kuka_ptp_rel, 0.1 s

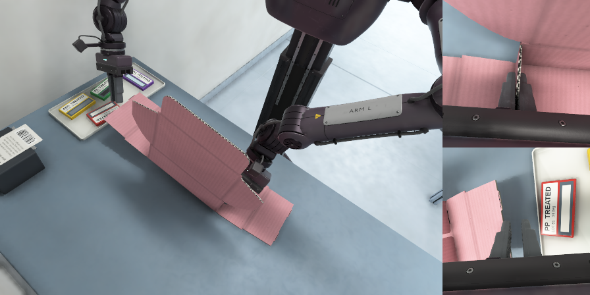R joints 70 90 -105 107 -28 4 -66, 429 -377 91, 40 32 -86, -12 -91 -40, 14. L joints 83 22 -131 101 -22 -44 -25, 485 38 36, 56 -18 -81, -2 -98 20, 2. Torso joints 810. Base. Camera 852 140 732, -57 -23 -79, -52 84 13

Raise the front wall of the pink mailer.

R: PTP_REL {A1 -1.30, A2 -1.90, A3 -0.74, A4 -1.83, A5 2.71, A6 0.21, A7 -1.40}
L: PTP_REL {A1 0.00, A2 0.03, A3 -0.03, A4 0.08, A5 0.06, A6 -0.08, A7 -0.03}
L: GRIP(0.5)
